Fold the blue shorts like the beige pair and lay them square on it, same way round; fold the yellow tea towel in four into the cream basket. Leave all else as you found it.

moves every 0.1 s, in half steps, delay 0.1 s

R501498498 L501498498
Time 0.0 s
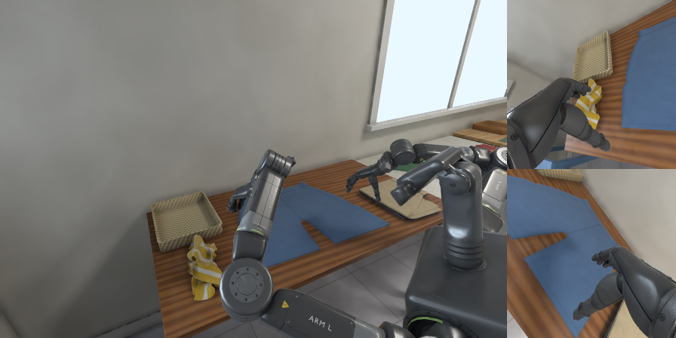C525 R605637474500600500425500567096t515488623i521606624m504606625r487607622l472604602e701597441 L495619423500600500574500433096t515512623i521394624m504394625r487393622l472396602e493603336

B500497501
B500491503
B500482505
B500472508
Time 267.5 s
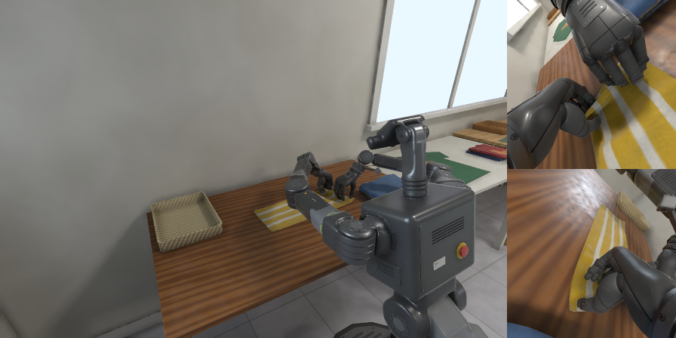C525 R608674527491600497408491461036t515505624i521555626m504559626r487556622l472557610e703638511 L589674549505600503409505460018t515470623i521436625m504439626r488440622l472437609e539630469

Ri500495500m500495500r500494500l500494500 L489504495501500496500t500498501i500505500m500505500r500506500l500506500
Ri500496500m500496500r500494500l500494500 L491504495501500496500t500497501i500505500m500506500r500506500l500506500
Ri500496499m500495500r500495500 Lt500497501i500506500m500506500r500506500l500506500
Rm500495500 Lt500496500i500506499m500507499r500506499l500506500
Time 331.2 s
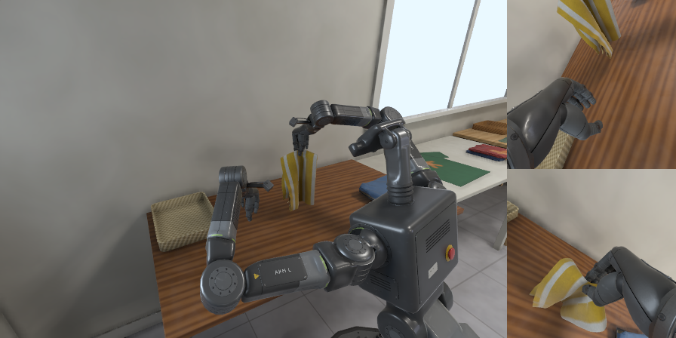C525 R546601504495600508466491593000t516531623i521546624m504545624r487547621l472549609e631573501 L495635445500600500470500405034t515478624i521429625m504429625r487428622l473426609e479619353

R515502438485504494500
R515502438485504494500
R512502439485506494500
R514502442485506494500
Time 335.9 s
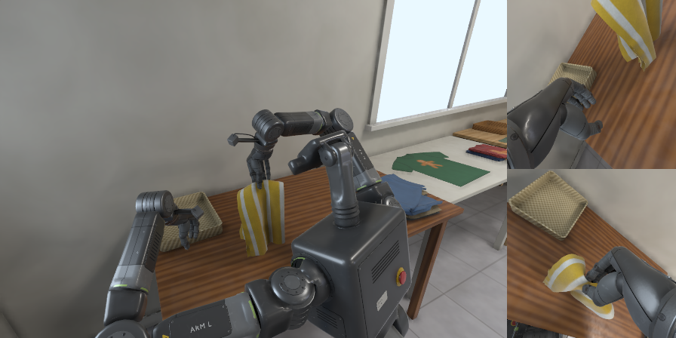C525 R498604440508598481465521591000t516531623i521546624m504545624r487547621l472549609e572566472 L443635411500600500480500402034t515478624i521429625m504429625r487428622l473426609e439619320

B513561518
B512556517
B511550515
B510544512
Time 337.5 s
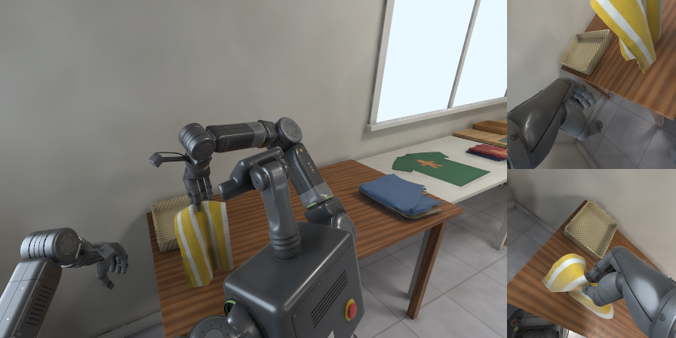C525 R456604413509598482458521588000t516531623i521546624m504545624r487547621l472549609e523566449 L404635379500600500488500401034t515478624i521429625m504429625r487428622l473426609e405619286

hold
hold
hold
hold
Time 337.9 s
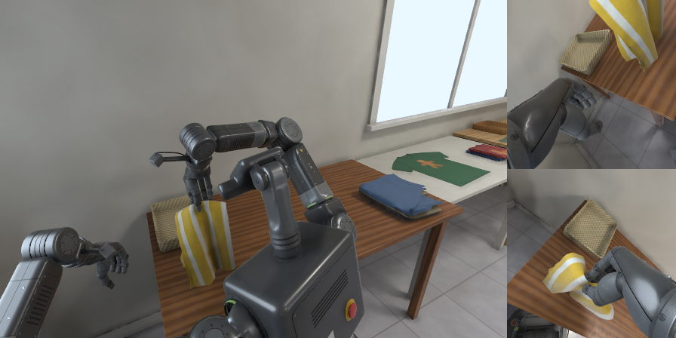C525 R456604413509598481458521588000t516531623i521546624m504545624r487547621l472549609e524566449 L404635379500600500488500401034t515478624i521429625m504429625r487428622l473426609e405619286

hold
hold
hold
hold
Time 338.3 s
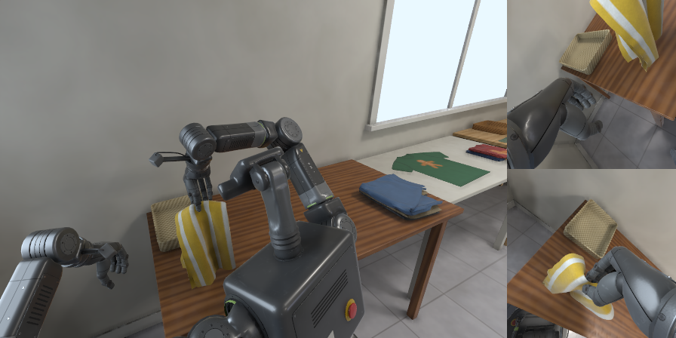C525 R456604413509598481458521588000t516531623i521546624m504545624r487547621l472549609e523566449 L404635379500600500488500401034t515478624i521429625m504429625r487428622l473426609e405619286

hold
hold
hold
hold
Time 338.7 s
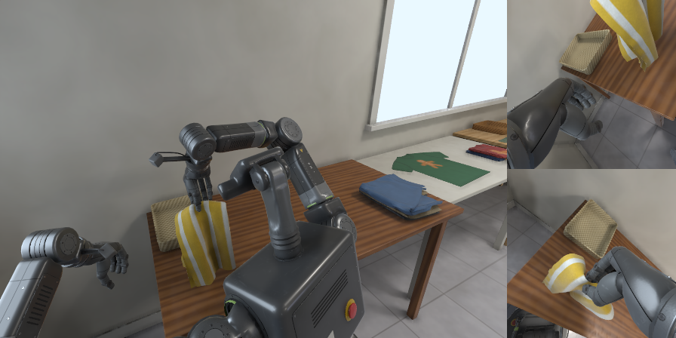C525 R456604413509598481458521588000t516531623i521546624m504545624r487547621l472549609e523566449 L404635379500600500488500401034t515478624i521429625m504429625r487428622l473426609e405619286

hold
hold
hold
hold
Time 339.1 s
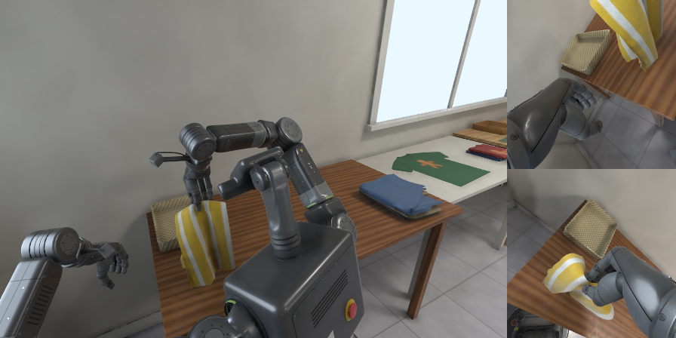C525 R456604413509598481458521588000t516531623i521546624m504545624r487547621l472549609e523566449 L404635379500600500488500401034t515478624i521429625m504429625r487428622l473426609e405619286

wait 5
R501500502
R501502504
R498506508
R497506510500498500500
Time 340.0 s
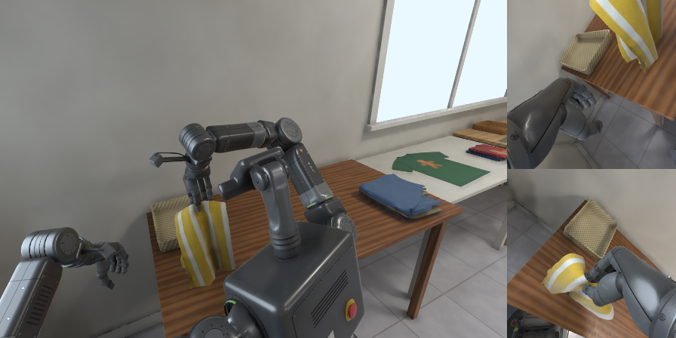C525 R456605414509598482458521588000t516531623i521546624m504545624r487547621l472549609e523566449 L404635379500600500488500401034t515478624i521429625m504429625r487428622l473426609e405619286

R497508512
R496510514
R493512517501498502500
R493514519
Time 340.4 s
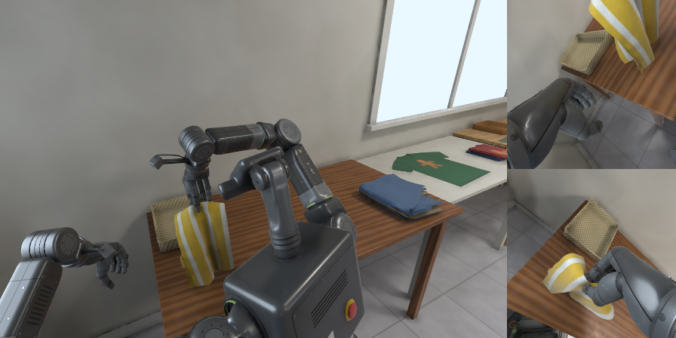C525 R454607416510598482457521588000t516531623i521546624m504545624r487547621l472549609e523567450 L404635379500600500488500401034t515478624i521429625m504429625r487428622l473426609e405619286

R490514520501498502500
R489516524500498500500
R489516526502496501500
R488518528
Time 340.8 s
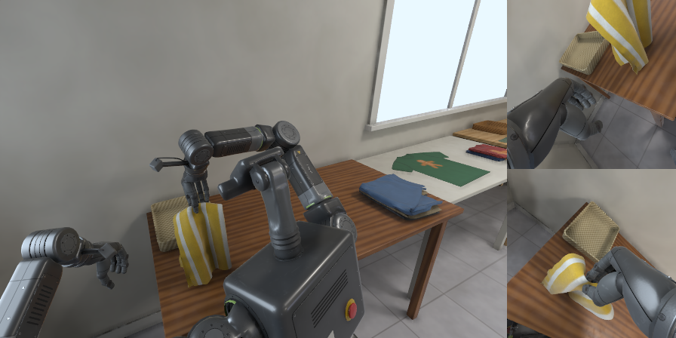C525 R452610420509598482455520587000t516531623i521546624m504545624r487547621l472549609e523570453 L404635379500600500488500401034t515478624i521429625m504429625r487428622l473426609e405619286

R488516530501496502500
R488516530
R489516532501498502500
R489516532502498501500
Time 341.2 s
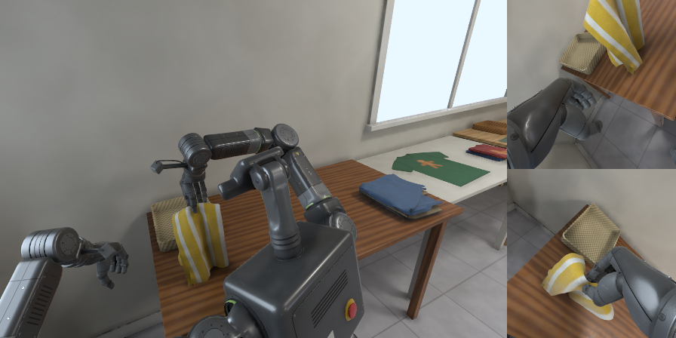C525 R449614426509598483453519586000t516531623i521546624m504545624r487547621l472549609e522573456 L404635379500600500488500401034t515478624i521429625m504429625r487428622l473426609e405619286

R489514532502498501500
R489514532502498501500e500510508
R489514534503496503500e502508509
R489512534
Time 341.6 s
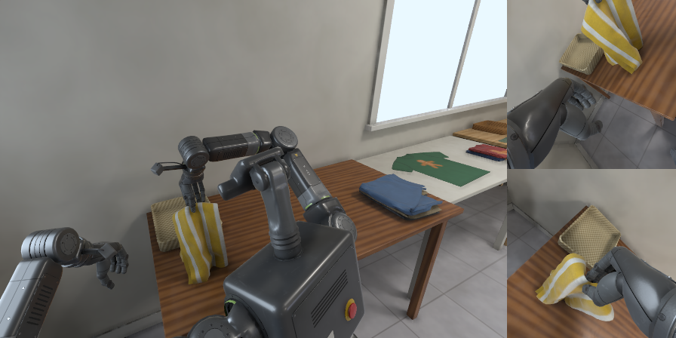C525 R446617433509598485452517586000t516531623i521546624m504545624r487547621l472549609e522575458 L404635379500600500488500401034t515478624i521429625m504429625r487428622l473426609e405619286

R489512532
R489512532502498501500
R487510532502496501500
R488506530501496502500
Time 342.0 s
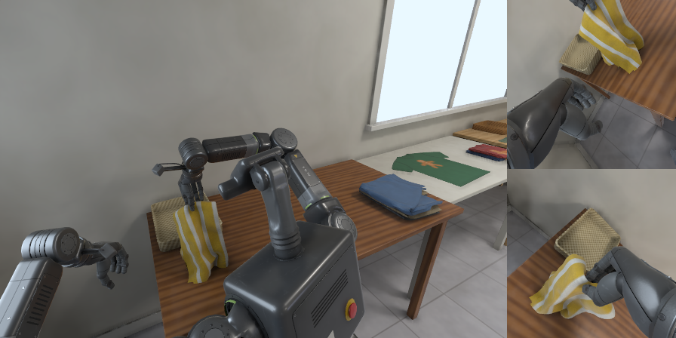C525 R443620439508599487450516585000t516531623i521546624m504545624r487547621l472549609e522578461 L404635379500600500488500401034t515478624i521429625m504429625r487428622l473426609e405619286

R495504519501498502500
hold
hold
hold
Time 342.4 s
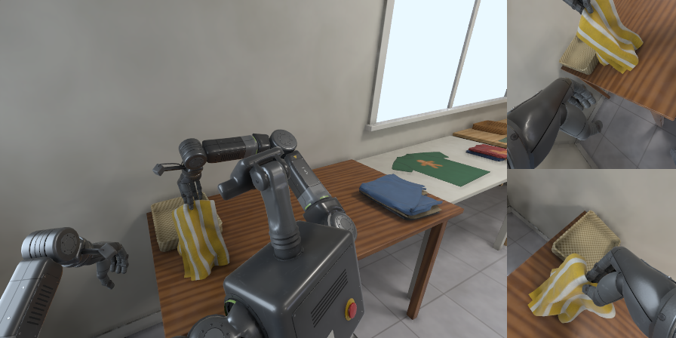C525 R441621443507599487449515584000t516531623i521546624m504545624r487547621l472549609e522579462 L404635379500600500488500401034t515478624i521429625m504429625r487428622l473426609e405619286

R497500512502498501500
R491504525502496501500
R489506534502496501500
R489506534501496502500
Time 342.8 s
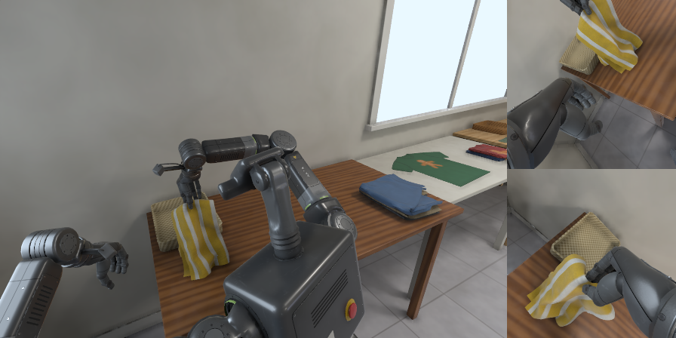C525 R440622446508599488447514584000t516531623i521546624m504545624r487547621l472549609e522580462 L404635379500600500488500401034t515478624i521429625m504429625r487428622l473426609e405619286

R489506532503496503500
R487506532503496503500
R488504530503496503500
R490506530e499506504
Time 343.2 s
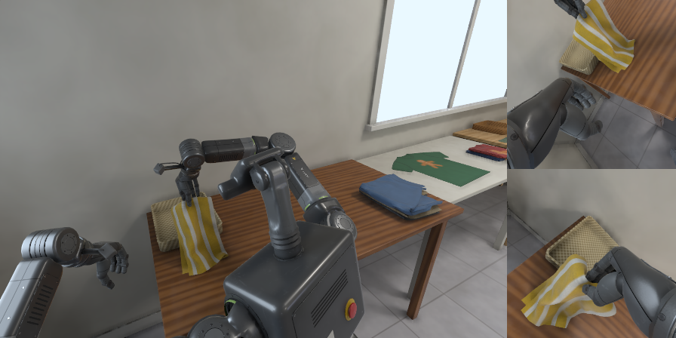C525 R437623452506599490445512583000t516531623i521546624m504545624r487547621l472549609e522583464 L404635379500600500488500401034t515478624i521429625m504429625r487428622l473426609e405619286

R490506530503496503500
R490506530503494503500
R490508528503494503500
R490508530503494503500
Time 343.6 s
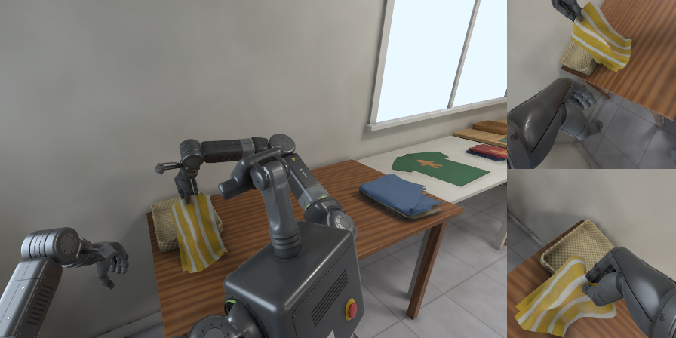C525 R434625458505600492442509581000t516531623i521546624m504545624r487547621l472549609e522584465 L404635379500600500488500401034t515478624i521429625m504429625r487428622l473426609e405619286

R490508528503494503500
R491510526505494504500
R494510523505496504500
R495512519503496503500
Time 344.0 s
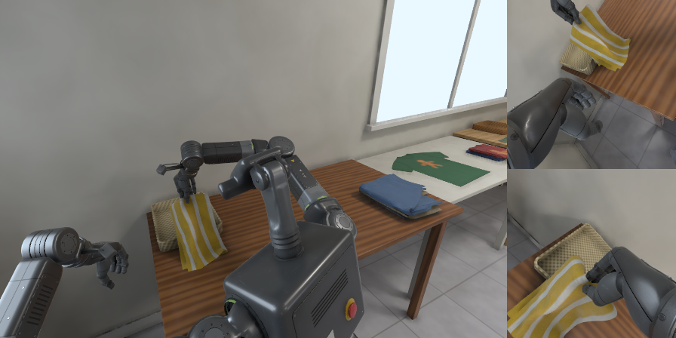C525 R432628464504600495439506579000t516531623i521546624m504545624r487547621l472549609e522587467 L404635379500600500488500401034t515478624i521429625m504429625r487428622l473426609e405619286

R495514517503496503500
R496518515503494503500
R496518514503496503500
R497518510503496503500
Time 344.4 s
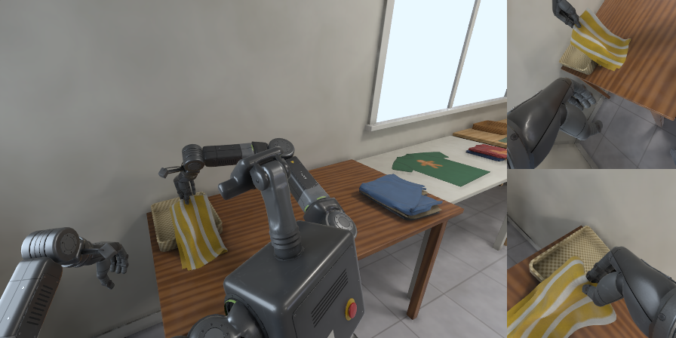C525 R430631467502600498436503577000t516531623i521546624m504545624r487547621l472549609e522589468 L404635379500600500488500401034t515478624i521429625m504429625r487428622l473426609e405619286

R500518508
R500518506501496502500
R500516506e501504502
R501512504501498502500
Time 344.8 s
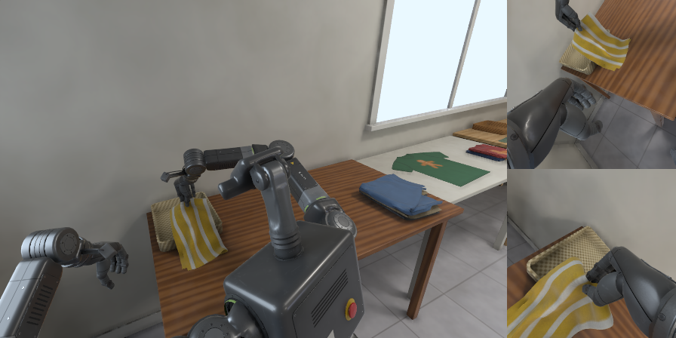C525 R429635469501600499434501575000t516531623i521546624m504545624r487547621l472549609e523591470 L404635379500600500488500401034t515478624i521429625m504429625r487428622l473426609e405619286

R501508502
R502506501
hold
hold
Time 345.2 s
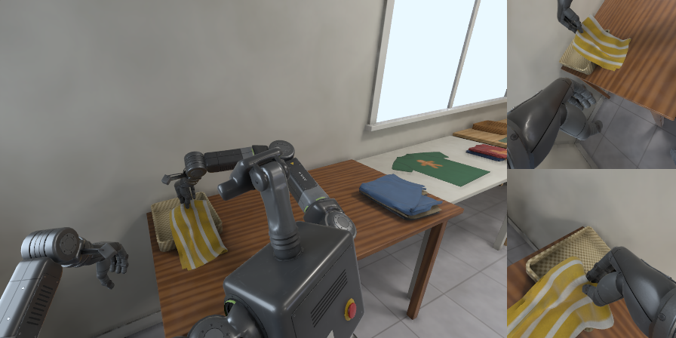C525 R429637469500600499434500575000t516531623i521546624m504545624r487547621l472549609e523592470 L404635379500600500488500401034t515478624i521429625m504429625r487428622l473426609e405620286

hold
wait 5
R501500502502498501500
R501502502
R501504504501498502500
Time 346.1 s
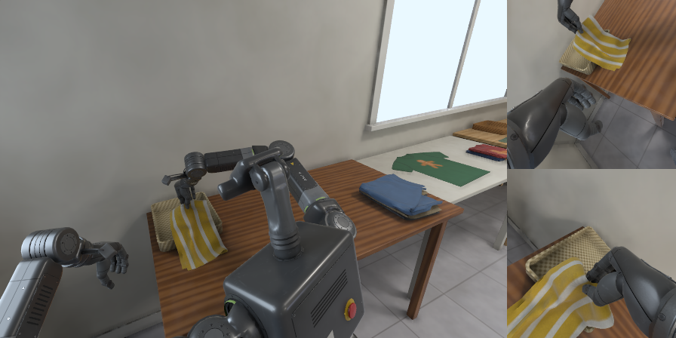C525 R429637470500600500434500575000t516531623i521546624m504545624r487547621l472549609e523592470 L404635379500600500488500401034t515478624i521429625m504429625r487428622l473426609e405620286

R501504504501498502500
R500506506501496502500
R498508506501496502500
R498510508503496503500
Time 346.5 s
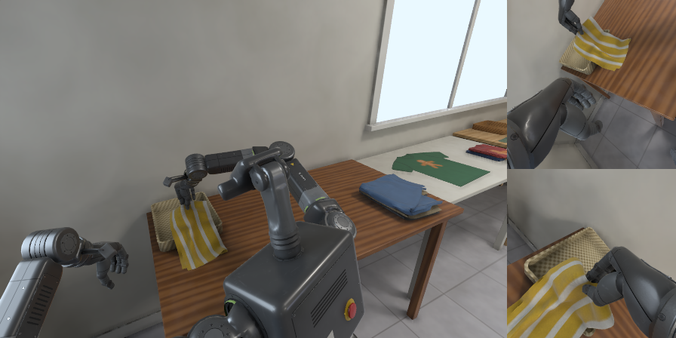C525 R428639471499600501432499573000t516531623i521546624m504545624r487547621l472549609e524593471 L404635379500600500488500401034t515478624i521429625m504429625r487428622l473426609e405620286

R498510508503496503500
R497512510503496505500
R495514511503494505500
R495516511505494505500
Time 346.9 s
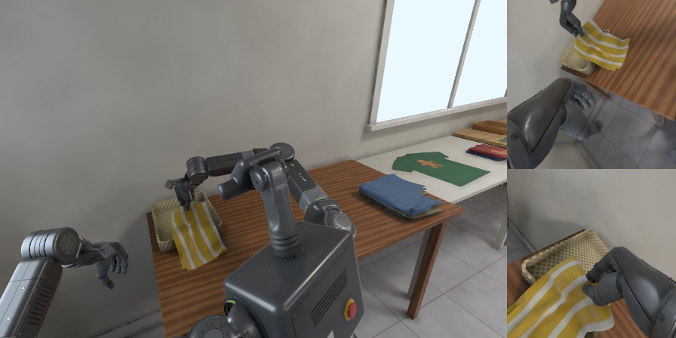C525 R427642472496600503430495572000t516531623i521546624m504545624r487547621l472549609e524595472 L404635379500600500488500401034t515478624i521429625m504429625r487428622l473426609e405620286

R495514511505494505500
R494516513505494505500
R496516515505494504500
R496514515505494504500
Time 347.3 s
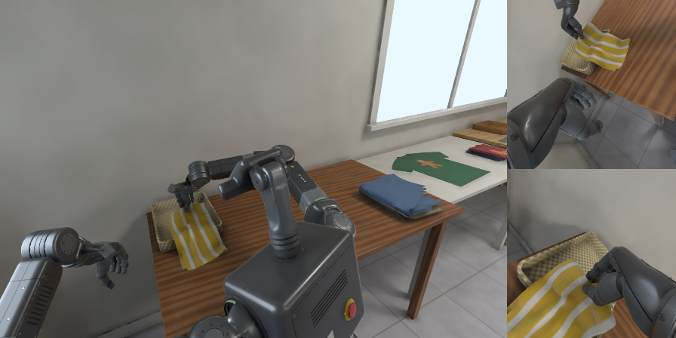C525 R425645475493600506427491568000t516531623i521546624m504545624r487547621l472549609e525597473 L404635379500600500488500401034t515478624i521429625m504429625r487428622l473426609e405620286

R494514513503494505500
R494514513503494505500
R494514513505494505500
R494512515505494505500
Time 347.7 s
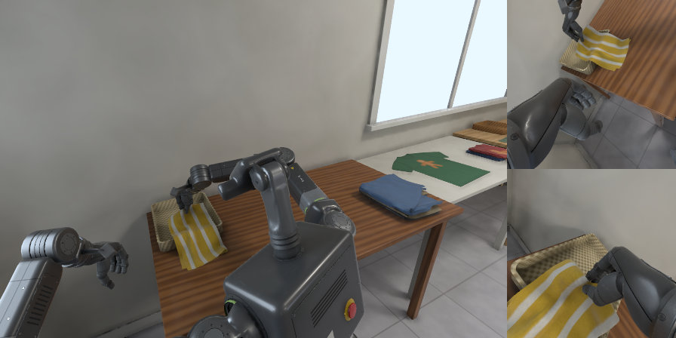C525 R424648478490599508425488565000t516531623i521546624m504545624r487547621l472549609e525600475 L404635379500600500488500401034t515478624i521429625m504429625r487428622l473426609e405620286

R494514515503494505500
R493512517503494505500
R495512517503494505500
R495510517503494505500e499506502
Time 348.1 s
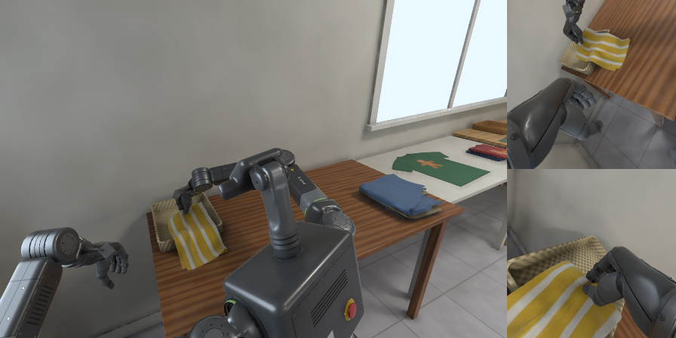C525 R422651481487599510423484561000t516532623i521547624m504545624r487547621l472549609e526603476 L404635379500600500488500401034t515478624i521429625m504429625r487428622l473426609e405620286

R493510517503494505500
R493510517503494505500
R493512517503494503500
R493512519503494503500
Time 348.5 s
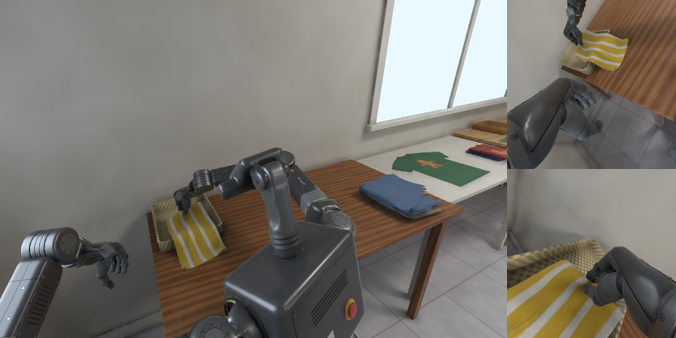C525 R420654484484598511421480558000t516532623i521547624m504545624r487547621l472549609e526604476 L404635379500600500488500401034t515478624i521429625m504429625r487428622l473426609e405619286

R493510519503494505500
R495514517503494505500
R495514517503494505500
R493516517503494503500
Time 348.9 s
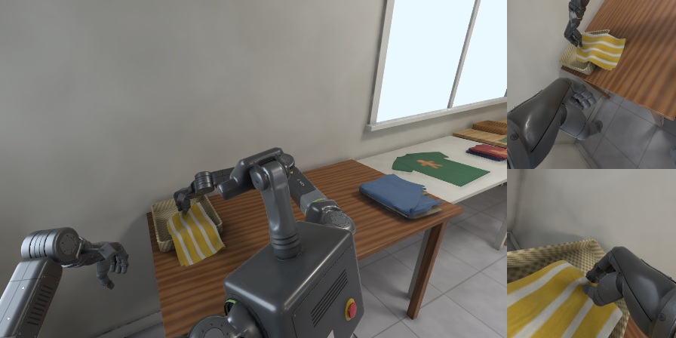C525 R418657488481597512419477554000t516532623i521547624m504545624r487547621l472549609e526607477 L404635379500600500488500401034t515478624i521429625m504429625r487428622l473426609e405619286

R493518517501494502500
R493522517
R495524519499496502500
R496524515500496500500
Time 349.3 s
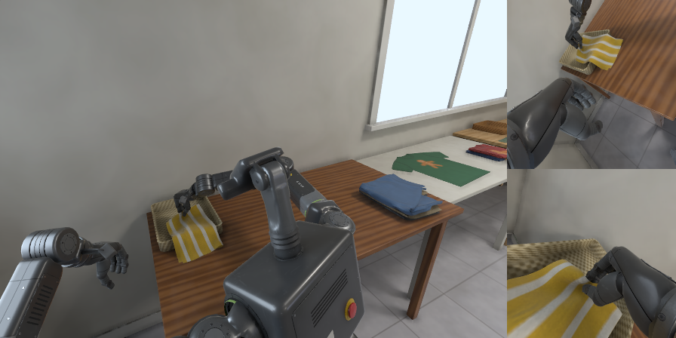C525 R416661492479597513418476551000t516532623i521547624m504545625r487547621l472549609e526611478 L404635379500600500488500401034t515478624i521429625m504429625r487428622l473426609e405619286

R497524510
R499522504499500498500
R502520501499504498500
R502516501497506495500
